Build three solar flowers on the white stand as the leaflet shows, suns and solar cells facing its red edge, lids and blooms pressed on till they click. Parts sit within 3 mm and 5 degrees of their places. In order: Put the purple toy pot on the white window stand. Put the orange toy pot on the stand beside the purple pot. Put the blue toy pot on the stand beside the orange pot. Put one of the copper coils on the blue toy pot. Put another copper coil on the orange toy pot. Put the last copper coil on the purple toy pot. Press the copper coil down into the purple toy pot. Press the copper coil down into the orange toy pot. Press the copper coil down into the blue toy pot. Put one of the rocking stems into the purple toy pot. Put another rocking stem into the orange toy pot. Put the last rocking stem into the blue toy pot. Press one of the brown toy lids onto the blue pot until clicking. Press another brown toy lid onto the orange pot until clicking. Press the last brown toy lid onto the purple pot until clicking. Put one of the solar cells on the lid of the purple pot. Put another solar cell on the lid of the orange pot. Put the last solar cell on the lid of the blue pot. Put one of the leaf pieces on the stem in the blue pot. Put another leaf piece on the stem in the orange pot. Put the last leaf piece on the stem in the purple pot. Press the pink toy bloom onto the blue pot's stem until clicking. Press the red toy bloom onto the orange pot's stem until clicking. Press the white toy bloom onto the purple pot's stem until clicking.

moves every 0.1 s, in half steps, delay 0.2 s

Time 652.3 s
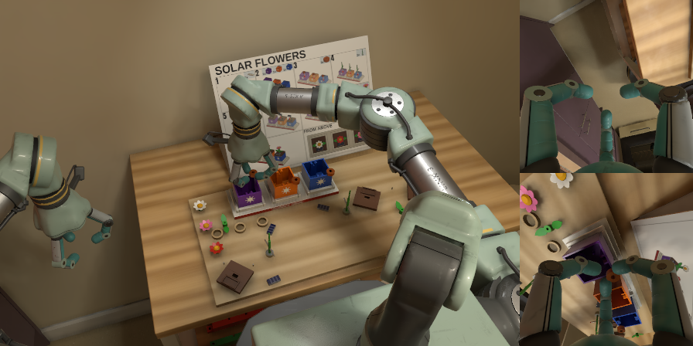C547 R492692430500600501561499579020t500483632i516508632m484508632e558627403 L412675370500600500591500542042t500529632i525486632m475486632e395624301

Rt500497501i501501500m499501500
Rt500494501i503503500m497503500
Rt500494501i504503501m496503501
R504498497
Ri502501500
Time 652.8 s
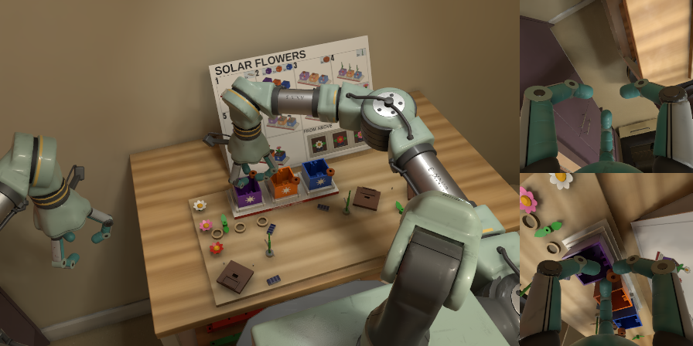C547 R491693430499600501561500579023t500481632i517509632m483509632e558627403 L412675370500600500591500542042t500529632i525486632m475486632e395624301

Rm499501500
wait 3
R504494497 Lt500503501i504498502m496498502
R502490498 Lt500506507i511493512m489493512
R502486498 Lt500521514i515491513m485491513
R502486498 Lt500524512i521488510m479488510
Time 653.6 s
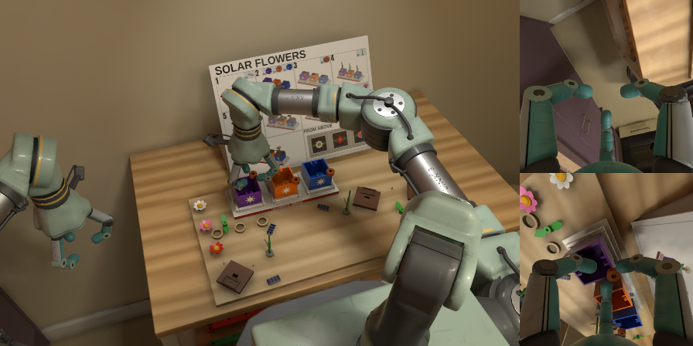C547 R491693430499600501561500579031t500477633i520511632m480512633e558627403 L412675370500600500591500542046t500531633i527485634m473485634e395624301

R506484497500502500500 Lt500529506i523487504m477487504
R508482499 Lt500522502i520489502m480489502
R510478500500504500500
R512476502500506500500 L504496499
R514474502500508500500 L509498507500502500500
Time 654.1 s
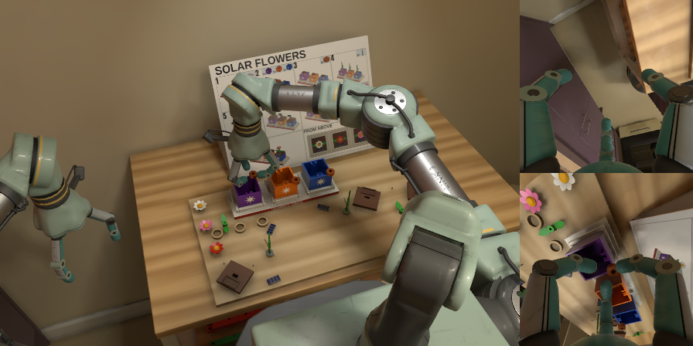C547 R492690430499600501562500579031t500477633i520511632m480512633e558626403 L412675370500600500591500542116t500566647i557467647m443467647e395624301

R518472501500508500500 L517500515
R523474502500510500500 L527502528500504500500
R529478505500514500500 L535502537500506500500
R536482506500518500500 L543502548500508500500
R540486507500520500500 L548504555502510500500
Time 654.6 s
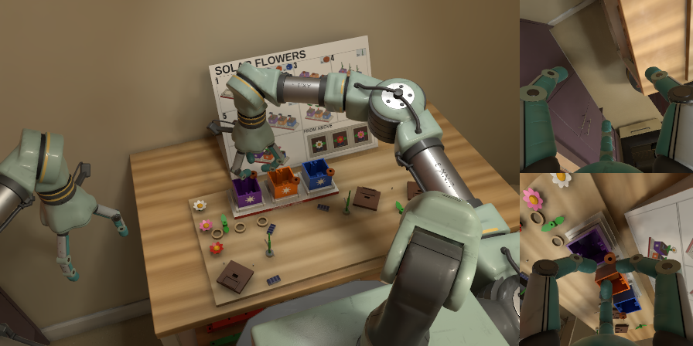C547 R495684431499600501567499574031t500477633i520511632m480512633e562622403 L415676374500600500591500540122t500569647i560466647m440466647e396624306

R542488509500522500500 L553506560502510500500
R542488509500522500500t500496500i503502500m497502500 L557506563502510500500
R544492509500524500500t500490502i511506504m489506504 L560506565500510500500
R546494508500524500500t500486509i517510514m482510514 L560506567500510500500
R548498510498526500500t500477513i519511512m481511512 L558506567500510500500
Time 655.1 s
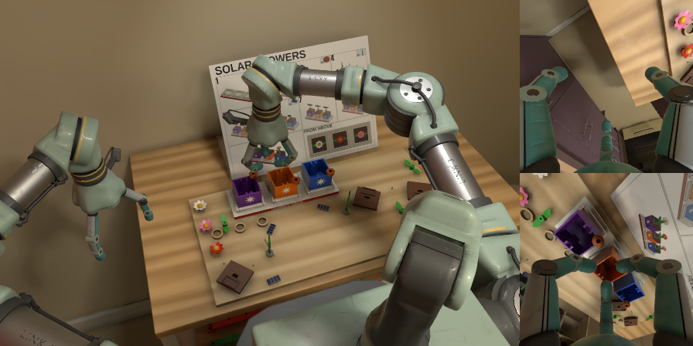C547 R504682433500600501578500562038t500473633i523513633m477513634e569620405 L427677387500600500594500534122t500569647i560466647m440466647e402623321

R548500510498526500500t500475511i523514509m477514509 L558506567502510500500
R548502508500526500500t500472505i524514503m477514502 L558506567502512500500
R546502506500524498500t500480501 L558508567502512500500
R537502506500522498500t500487500 L560506567500512502500
R529502505500518500500m496502500 L560506567500510502500
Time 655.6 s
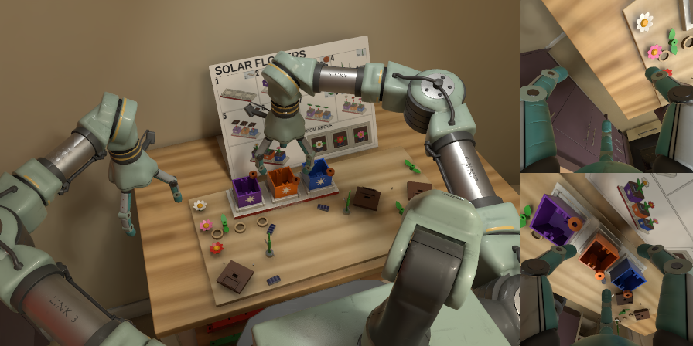C547 R513682435500600501588500548107t500439647i554531647m447531647e577620406 L438679400501600500596500527122t500569647i560466647m440466647e409623334

R523504502500516500500t500498500 L558506565500510500500
R521504503500514500500 L558506565502510500500
R514504500500512500500 L558506565502510500500
R510504498500510500500 L558506565502510500500
R501504496500508500500 L555508562502510500500
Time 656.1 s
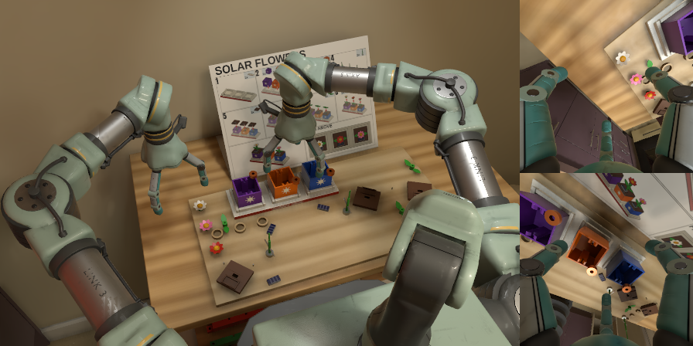C547 R519684436500600500594500535123t500431647i560534647m440535647e583621406 L452681417500600500598500518122t500569647i560466647m440466647e424623351

R495504495 L554508556502510500500
R491504493 L551508550502508502500
R489502494 L548508543500506502500
R489502494 L542508531500504500500
R491502493500502500500 L538508520
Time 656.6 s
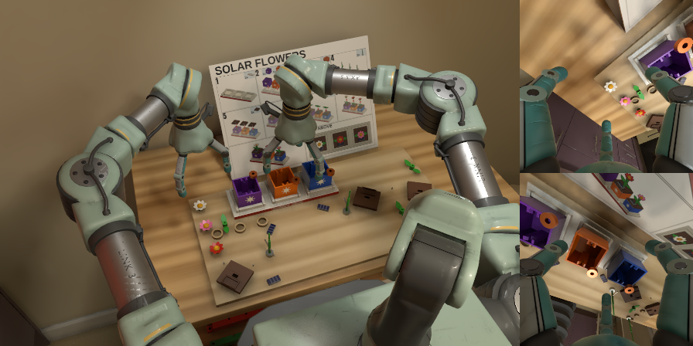C547 R518685436500600500595500531123t500431647i560534647m440535647e583622407 L462683428500600500599500512122t500569647i560466647m440466647e435624361

R493502493e488516502 L530506511502502500500
R493500495 L526504508
R495500495 L519502505
R495498495 L514502502
L510500498
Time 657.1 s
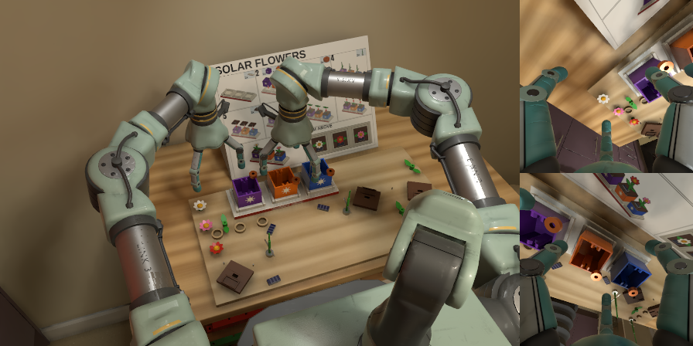C547 R516686435500600500595500531123t500431647i560534647m440535647e581624407 L470685433500600500599500510122t500569647i560466647m440466647e445626366

R497498496
hold
hold
hold
hold
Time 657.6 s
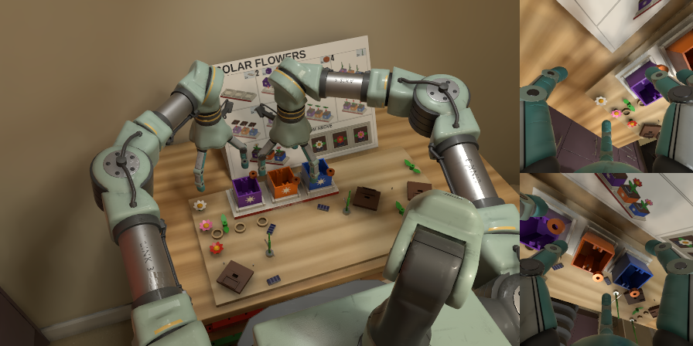C547 R515686435500600500595500531123t500431647i560534647m440535647e580624407 L471686433500600500599500510122t500569647i560466647m440466647e445626367

hold
hold
L499498496
R499498496
L499498494
hold
R499496496 L499498496
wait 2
R500502498 L501504494
R500508500 L501510492
R498514500 L501516492
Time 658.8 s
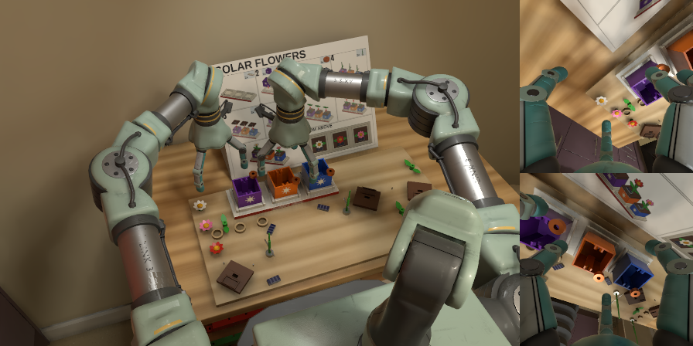C547 R515686435500600500595500531123t500431647i560534647m440535647e580624407 L471686433500600500599500510122t500569647i560466647m440466647e445627366

R498516500 L501518494
R500514498 L501518494
R500512498 L501514496
R500506498 L503506495
R498502500 L505500495
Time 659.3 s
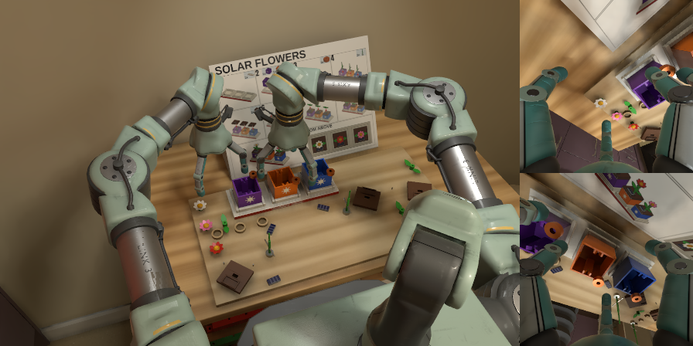C547 R514689435500600500595500530123t500431647i560534647m440535647e579625407 L471689432500600500599500510122t500569647i560466647m440466647e444629366

R496498501 L507498493
R494498499 L507498493
L505498495
hold
Rt500499500
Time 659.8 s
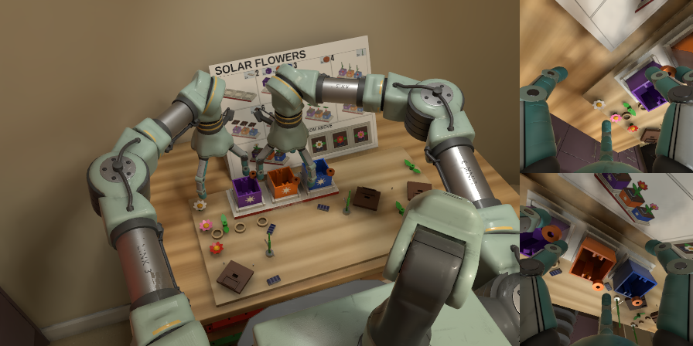C547 R514690436500600500595500530123t500431647i560534647m440535647e578626407 L472691432500600500599500510122t500569647i560466647m440466647e443629366

L501498496498500500500t500501499
hold
hold
Rt500498499
hold
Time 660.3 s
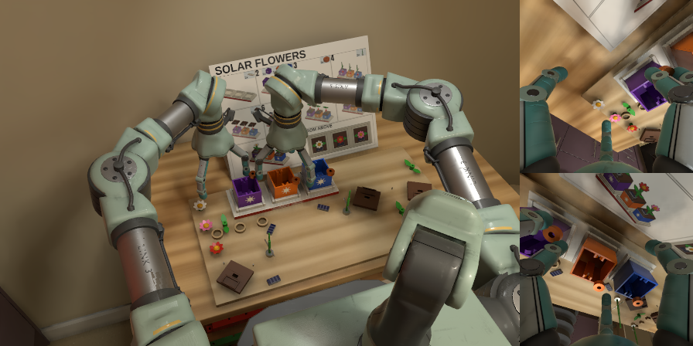C547 R513690436500600500595500531123t500431647i560534647m440535647e578626407 L472691432500600500599500510122t500569647i560466647m440466647e444629366

hold
R500496498 L504496497t500502499
Lt500503500
R500496498500500502500
R500498498t500498500 L501498496
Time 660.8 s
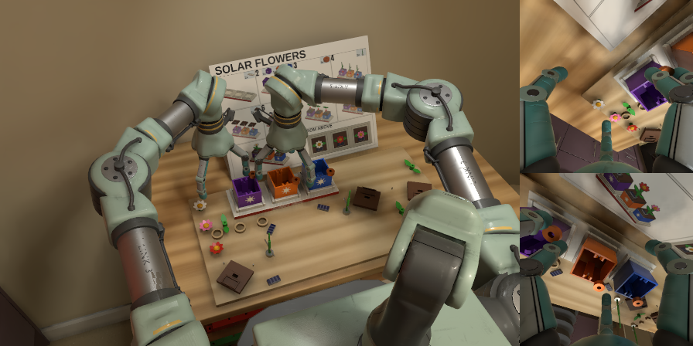C547 R513690436500600500595500531123t500431646i560534647m440535647e578626407 L472691432500600499599500510122t500568646i560466647m440466647e444629367

hold
Lt500504499
Rt500497500
hold
Lt500504499
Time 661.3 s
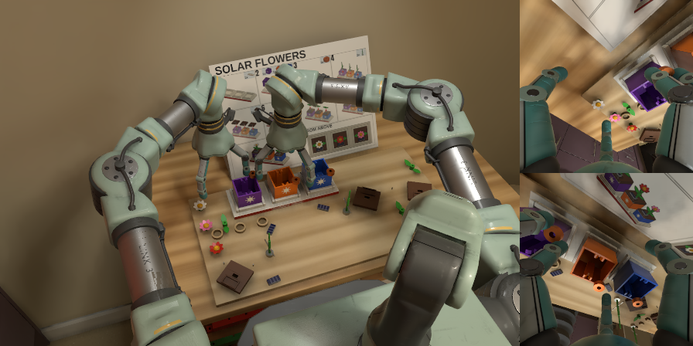C547 R513690436500600500595500531122t500432647i560534647m440535647e578626407 L472691432500600500599500511122t500568647i560466647m440466647e444629367

Rt500496499
R500494498 L503494495
R500490498 L503490495t500504499
R500486498 L503486495t500505499
R500482498 L503482495
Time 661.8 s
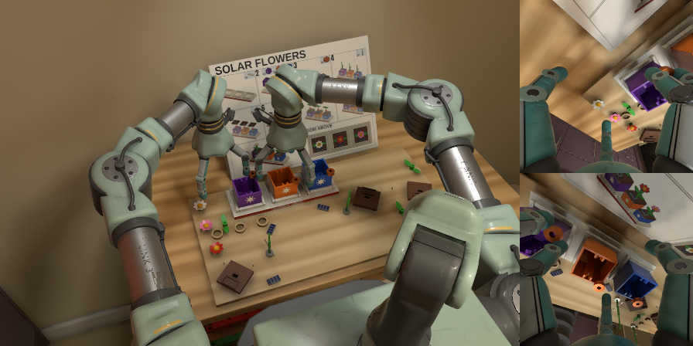C547 R513690436500600500595500531123t500431647i560534647m440535647e578626407 L472691432500600500599500511122t500569647i560466647m440466647e444629367

R497482492 L500482490
R493486483t500496499 L496486478
R487492474 L491492469
R484496466 L487496462t500506499
R482498467 L485498460
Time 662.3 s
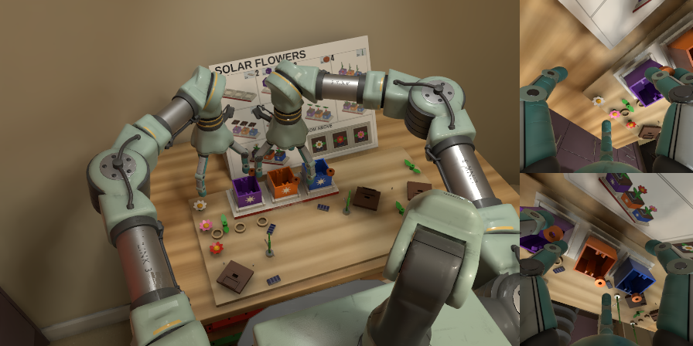C547 R513687434500600500595500531123t500431647i560534647m440535647e578624407 L471688430500600500599500511122t500569647i560466647m440466647e442627365

R484498468 L488498464
R488498476t500495499 L493496473
L499496484
L503496491
hold
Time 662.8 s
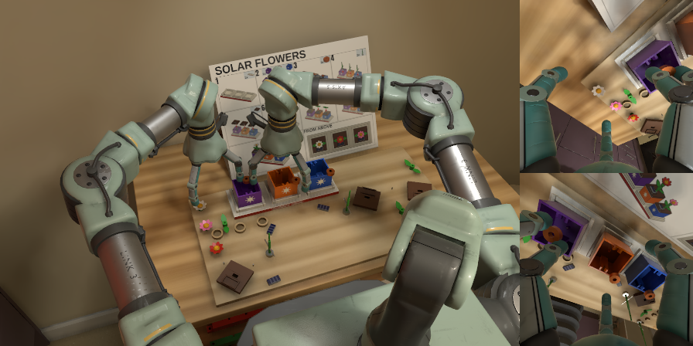C547 R510687429500600500595500531123t500431647i560534647m440535647e577624407 L468688424500600500599500511122t500569647i560466647m440466647e436627361

hold
Rt500494499 Lt500507498
hold
hold
R500500498 L503498495
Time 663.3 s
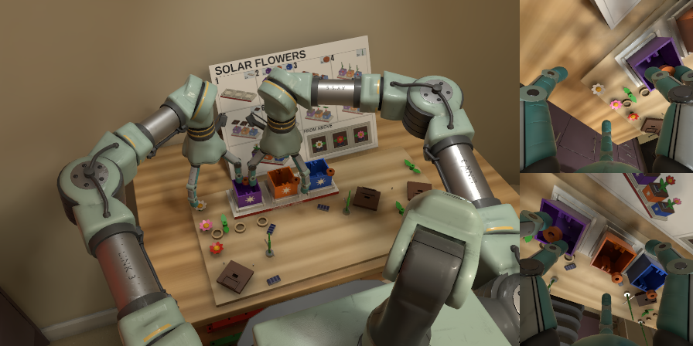C547 R510687428500600500595500531123t500431647i560534647m440535647e577624407 L468688424500600500599500511122t500569647i560466647m440466647e435626361

R500504498 L506502497
R500512498 L506510497
R500520498 L506520497
R500530498 L505528495
R500536498 L505534495t500508498
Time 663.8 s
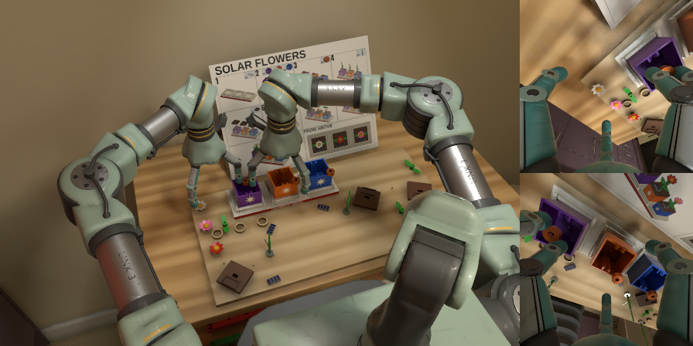C547 R510688428500600500595500531123t500431647i560534647m440535647e577625407 L468689424500600500599500511122t500569647i560466647m440466647e435627361

R500538498 L503536495
R500536498 L503536495
R498530498t500494498 L503530495t500508499
R498522498t500493498 L506522497
R498518498 L506516497
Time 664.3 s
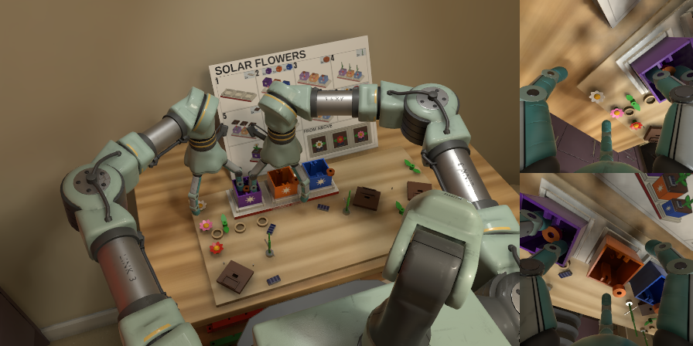C547 R510696428500600500595500531123t500431647i560534647m440535647e577629408 L468696423500600499599500511123t500570646i560466647m440466647e434632361

R500514498 L506514497
R500510500 L505512495t500507498
R500506500 L505508495
Le502514502
hold
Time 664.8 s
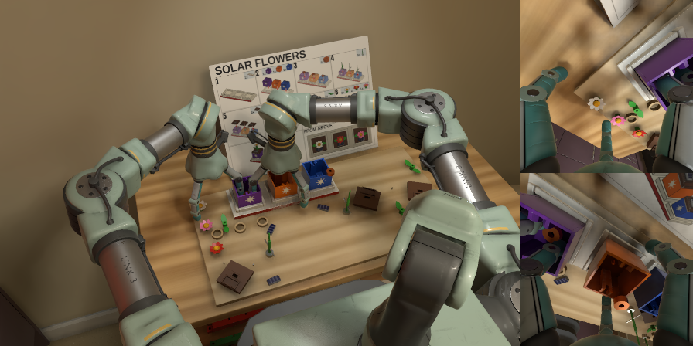C547 R510700428500600500595500532123t500431646i560534647m440535647e577632408 L468700424500600499599500511123t500570647i560466647m440466647e434634362

hold
Rt500494499 L506498497
R498498498
hold
R499498496
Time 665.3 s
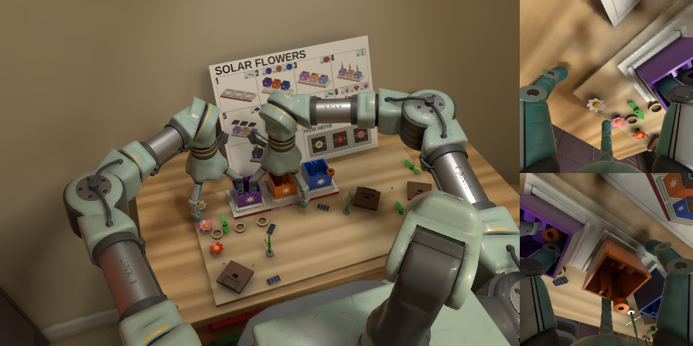C547 R510701428500600500595500532123t500430646i560534647m440535647e577633408 L468701424500600500599500511122t500569647i560466647m440466647e434636362

R501500496t500494499 L504498497
L502498498
R503500495 L500498500
R503498495
R505498493 L500498500
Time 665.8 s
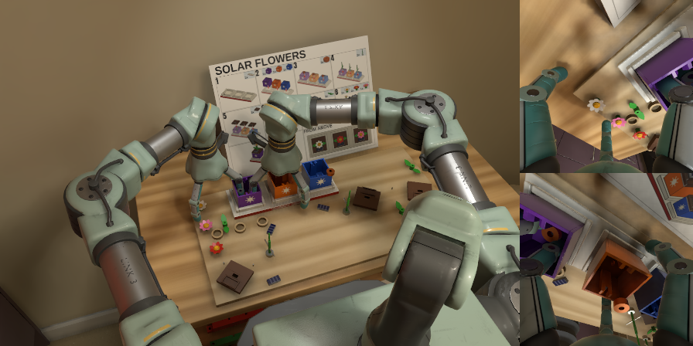C547 R510701428500600500595500531124t500429646i560534647m440535647e578633408 L467701424500600500599500511123t500570647i560466647m440466647e434636362

R505498493t500497500 L500498500
R505498493 L498498500t500504499
Rt500498500 Lt500502499
R503498493t500500499
Lt500500499
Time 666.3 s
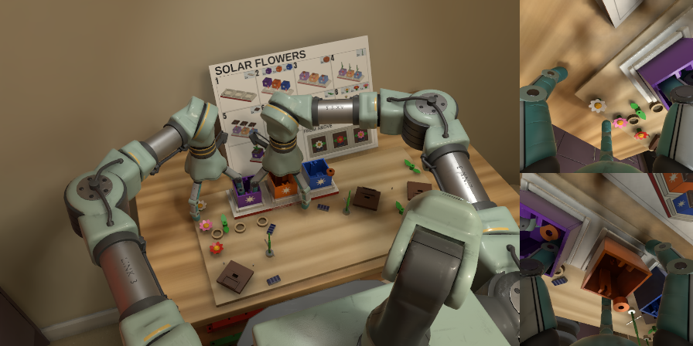C547 R511701428499600500595500530125t500427647i560534647m440535647e579633408 L467701424500600499600500510125t500574646i560466647m440466647e434636362

Rt500501500 Lt500499500
hold
Rt500501500 Lt500499501
Lt500498501
hold
hold
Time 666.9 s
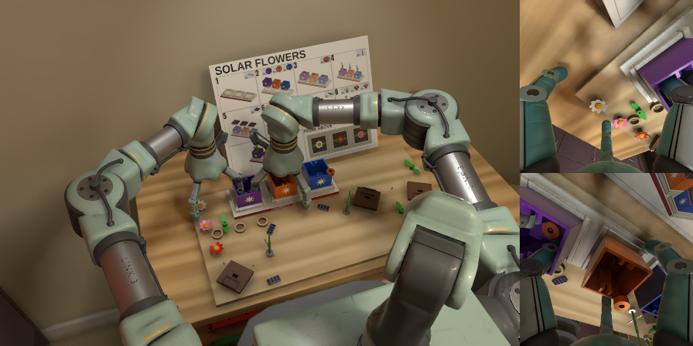C547 R511701427499600500595500531123t500430646i560534647m440535647e579633408 L467701424500600500600500510124t500571646i560466647m440466647e434636362

R502492498 L500492498t500499500
R500486498 L502486498t500499500
R500476498 L501476496t500499500
R498466498 L503466495
R498452498 L503454493
R498444500 L505444495
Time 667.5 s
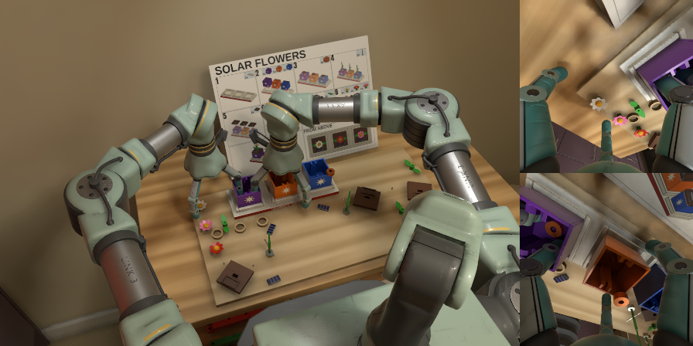C547 R511698427500600500595500531123t500430646i560534647m440535647e579631408 L467698424500600499599500510123t500569646i560466647m440466647e434634362

R500442500t500501500 L505442495
R500448498 L504446497
R500464498 L502464498
hold
hold
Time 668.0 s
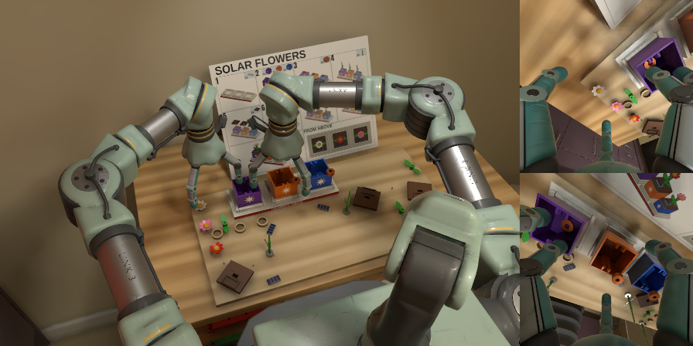C547 R510687428499600500595500531123t500431646i560534647m440535647e578624407 L468687424500600500599500510122t500569646i560466647m440466647e435627361

hold
hold
hold
R512496500 L513494494
R527494504500502500500 L527492493
R549490512500504500500 L553490491500500502500
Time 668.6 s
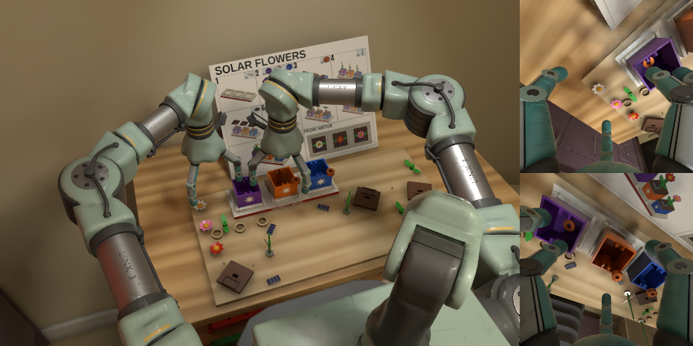C547 R510687428500600500595500531123t500431646i560534647m440535647e578624407 L468687424500600499599500510122t500569646i560466647m440466647e435626361

R568490517500506500500 L575488489501498504500
R583492522500508500500 L595488486
R591494523500508498500 L601490485501498504500
R589496523500508498500 L601494483501498504500
R583498522500506500500 L593496484
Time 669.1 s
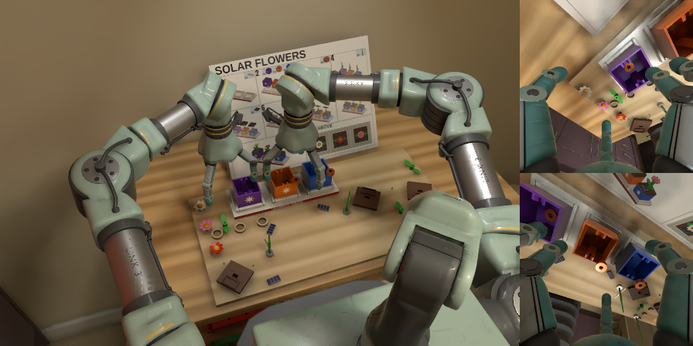C547 R520686431500600500596500528123t500431646i560534647m440535647e587623407 L479686422499600500599501511122t500569646i560466647m440466647e440625364

R564502518500506500500 L573498488500498502500
R546502510 L551500491
R523500504 L527500493
L509500494500500500500e512512508
R500498498
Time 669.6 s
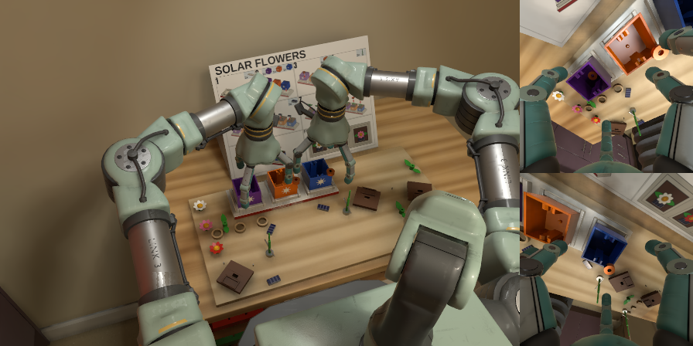C547 R537686435500600500597500523123t500431646i560534647m440535647e601623406 L497685420496600500599504512122t500569646i560466647m440466647e451624368

hold
hold
hold
hold
R499502496500502500500 L500502498
R499508496 L500508500
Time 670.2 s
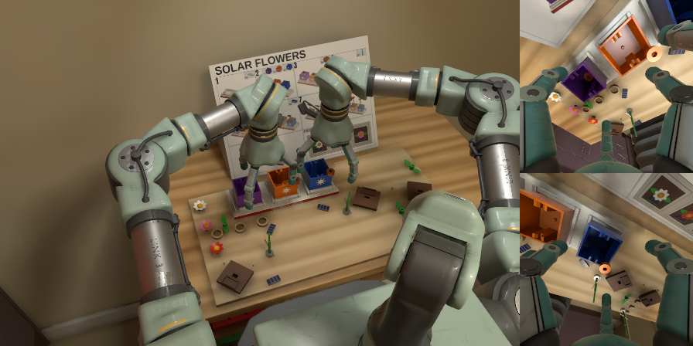C547 R538686436500600500597500523123t500431646i560534647m440535647e602623405 L499685420496600500599504512122t500569646i560466647m440466647e452625369

R499514496 L500514500
R499516496 L502516500498500500500
R499514496 L502514498
R499512496 L501512496
R499506494 L500506498
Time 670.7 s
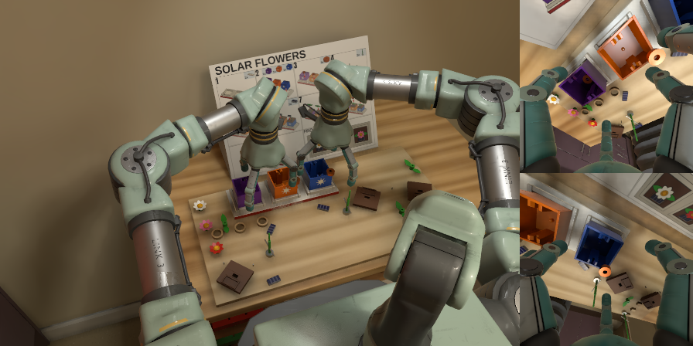C547 R538689436500600500598500522123t500431646i560534647m440535647e602625406 L499688420496600499599504512122t500569646i560466647m440466647e452627370

L500502500
R497498492 L500498502
R497496492 L502498502
R497496492
hold
